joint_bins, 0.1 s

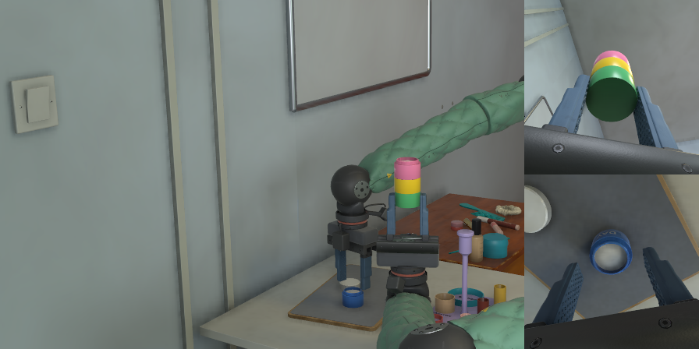R joints 109 -1 -116 75 -64 71 -14, 811 232 66, 0 0 -100, -99 15 0, 62. L joints 79 70 -97 125 -104 -103 3, 590 360 305, 0 0 100, -86 -51 0, 44. Torso joints 489. Camera -227 1612 717, 67 -71 -23, -74 -68 -4

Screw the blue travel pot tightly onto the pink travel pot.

127 128 128 128 128 128 128 143 128 128 128 128 128 128 128 91 128
